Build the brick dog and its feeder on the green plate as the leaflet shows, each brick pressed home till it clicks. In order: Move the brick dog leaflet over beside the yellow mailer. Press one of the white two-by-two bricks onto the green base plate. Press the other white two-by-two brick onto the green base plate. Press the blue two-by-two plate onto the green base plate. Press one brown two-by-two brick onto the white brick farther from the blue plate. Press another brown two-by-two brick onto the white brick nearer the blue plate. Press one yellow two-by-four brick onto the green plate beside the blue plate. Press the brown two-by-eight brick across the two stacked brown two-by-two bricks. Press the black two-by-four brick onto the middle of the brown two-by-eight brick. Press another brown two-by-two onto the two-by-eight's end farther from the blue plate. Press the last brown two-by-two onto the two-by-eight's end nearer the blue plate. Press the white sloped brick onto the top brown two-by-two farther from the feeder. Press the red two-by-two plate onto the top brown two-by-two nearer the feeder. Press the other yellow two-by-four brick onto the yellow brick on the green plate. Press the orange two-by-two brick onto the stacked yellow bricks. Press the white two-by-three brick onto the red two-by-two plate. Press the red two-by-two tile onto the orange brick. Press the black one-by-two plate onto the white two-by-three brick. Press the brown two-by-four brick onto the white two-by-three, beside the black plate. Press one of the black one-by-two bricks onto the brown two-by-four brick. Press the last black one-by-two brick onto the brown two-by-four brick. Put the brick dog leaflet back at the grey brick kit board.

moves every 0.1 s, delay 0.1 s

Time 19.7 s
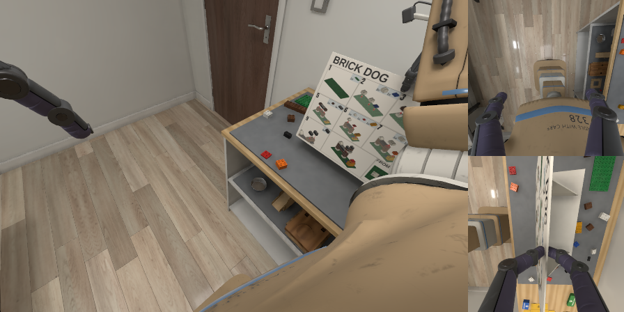C547 R601557356500600500579500562000t500491645i500505646e557483319 L448528271500600500578500562126t500575646i500426647e442469207 E462548

R482498507
R484498507t500516492i500480490
R491498503500500501500
hold
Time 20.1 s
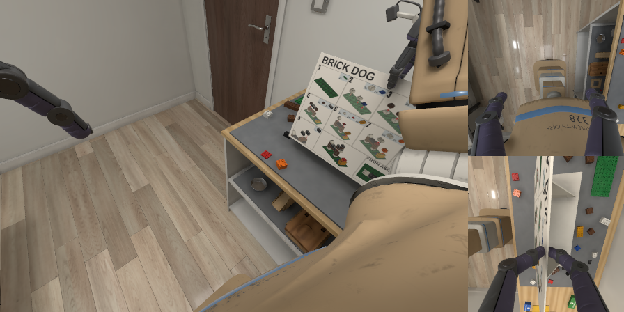C548 R594557360500600500579500562000t500492645i500505646e553483320 L448528271500600500578500562126t500575646i500426647e442469207 E462548

R500498498
hold
hold
B497500500
